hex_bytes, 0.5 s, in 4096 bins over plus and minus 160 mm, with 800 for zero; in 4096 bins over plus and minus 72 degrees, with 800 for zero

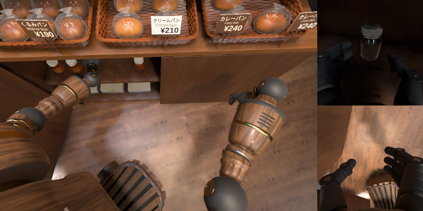R 342 708 190, 0 100 0, 49 0 -87, 60, tips 0 -40 145, 23 38 146, 0 38 146, -23 38 146. L -379 819 589, -19 21 96, 98 0 19, 74, tips 0 47 145, 23 -45 146, 0 -45 147, -23 -45 146. Camera 1254, 0 96 29, 100 0 0

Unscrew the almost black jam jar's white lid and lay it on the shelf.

8008008008008008008668008008008008008008008008008008008007E27F98C68008008006AB8007DE7F580081680080081C80080081C800
